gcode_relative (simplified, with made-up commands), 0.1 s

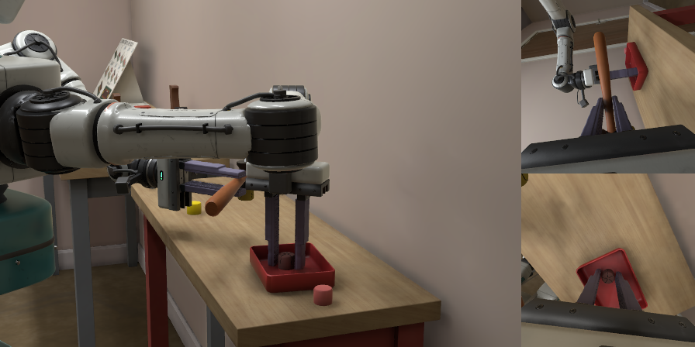R 408 -354 19, 0 0 -100, 30 -95 0, 35. L 440 -218 123, 12 -99 0, 0 0 -100, 21. Base. Camera -563 -1092 442, 76 62 -22, 63 -77 0

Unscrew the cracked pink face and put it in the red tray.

T1 G91 G1 X-0.1 Y-0.2 Z-1.1 A0.0 B0.0 C0.0 S37.7
T2 G91 G1 X0.0 Y0.0 Z0.0 A0.0 B0.0 C0.0 S0.0
